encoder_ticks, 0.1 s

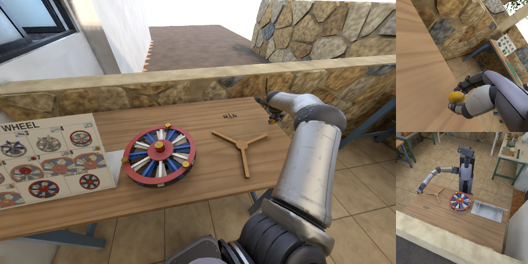R joints 134 53 -7 56 -71 -50 79, 442 -649 55, 0 0 -100, 0 -100 0, 17, tips 13 22 104, 20 51 105, 5 51 105, -9 34 51. Torso joints 687. Base. Head -26 46. Camera 124 -38 541, 63 -30 -72, -43 -90 0
3575,2652,1964,2691,1238,1479,2947,17,13,22,104,20,51,105,5,51,105,-9,34,51,687,0,0,2048,1756,2568

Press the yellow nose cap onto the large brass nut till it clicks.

3725,2620,1921,2774,1223,1452,2886,2,14,38,100,19,45,103,5,43,102,-9,34,50,686,0,0,2048,1757,2568
